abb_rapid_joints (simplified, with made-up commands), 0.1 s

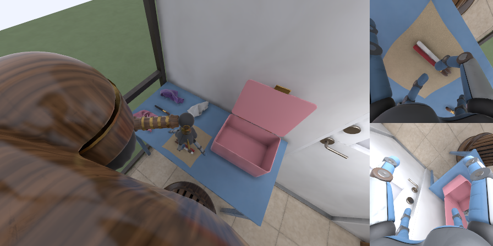R joints 78 99 -80 100 100 -98 -67, 604 -544 1288, 0 0 -100, 0 100 0, 195, tips 0 -110 179, 109 0 179, 0 109 179, -109 0 179. L joints 88 49 -126 132 38 -96 55, 388 239 849, 0 0 -100, -100 0 0, 30, tips 0 25 163, 146 0 158, 0 -24 163, -142 0 161. Torso joints 459. Base. Head 35 58. Camera 91 38 1685, 43 31 -85, 57 -82 0
T_ROB_R: MoveAbsJ [78.3,98.5,-79.9,99.8,100.3,-98.3,-66.9], v10, fine, tool0;
T_ROB_R: g_MoveTo 195.4;
T_ROB_R: Set_thumb [0.0,-109.6,178.9];
T_ROB_R: Set_index [109.4,0.0,179.0];
T_ROB_R: Set_middle [0.0,109.4,179.0];
T_ROB_R: Set_ring [-109.4,0.0,179.0];
T_ROB_L: MoveAbsJ [88.2,49.1,-125.9,131.7,38.0,-96.1,54.7], v10, fine, tool0;
T_ROB_L: g_MoveTo 29.7;
T_ROB_L: Set_thumb [0.0,24.8,162.8];
T_ROB_L: Set_index [145.8,0.0,157.6];
T_ROB_L: Set_middle [0.1,-24.5,163.1];
T_ROB_L: Set_ring [-142.2,0.0,160.9];
Set_torso [458.8];
Set_base [0.0,0.0,0.0];
Set_head [35.1,58.0];

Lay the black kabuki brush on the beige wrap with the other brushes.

T_ROB_L: MoveAbsJ [88.6,49.8,-125.0,131.5,39.0,-95.7,53.7], v40, fine, tool0;
T_ROB_L: g_MoveTo 29.5;
T_ROB_L: Set_thumb [0.0,25.0,162.8];
T_ROB_L: Set_index [146.4,0.0,157.4];
T_ROB_L: Set_middle [0.1,-24.6,163.1];
T_ROB_L: Set_ring [-146.1,0.0,157.2];
Set_head [35.0,58.0];
